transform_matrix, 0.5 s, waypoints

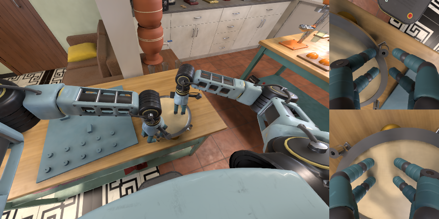R 432 -203 58, 0 0 -100, -92 40 0, 31, tips 19 -23 131, 19 24 131, -19 24 131, -19 -23 131. L 325 -41 70, 0 0 -100, -46 89 0, 25, tips 19 21 131, 19 -21 131, -19 -17 130, -19 16 130. Base. Head -18 54. Camera 121 -23 547, 55 -18 -81, -30 -95 0
right matrix: -0.397 -0.918 0.002 0.432 -0.918 0.397 0.002 -0.203 -0.002 -0.001 -1.000 0.058; gripper: 0.031; thumb: 0.019 -0.023 0.131; index: 0.019 0.024 0.131; middle: -0.019 0.024 0.131; ring: -0.019 -0.023 0.131
left matrix: -0.887 -0.462 0.004 0.325 -0.462 0.887 -0.002 -0.041 -0.002 -0.004 -1.000 0.070; gripper: 0.025; thumb: 0.019 0.021 0.131; index: 0.019 -0.021 0.131; middle: -0.019 -0.017 0.130; ring: -0.019 0.016 0.130
base: 0.000 0.000 0.000
head: -0.307 0.951

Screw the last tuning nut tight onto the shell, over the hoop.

right matrix: -0.399 -0.917 -0.001 0.432 -0.917 0.399 0.002 -0.204 -0.002 0.001 -1.000 0.054; gripper: 0.032; thumb: 0.019 -0.024 0.131; index: 0.019 0.023 0.131; middle: -0.019 0.021 0.131; ring: -0.019 -0.023 0.132
left matrix: 0.122 -0.992 0.003 0.307 -0.992 -0.122 0.004 -0.031 -0.004 -0.004 -1.000 0.070; gripper: 0.026; thumb: 0.018 0.021 0.131; middle: -0.019 -0.020 0.131; ring: -0.019 0.020 0.131
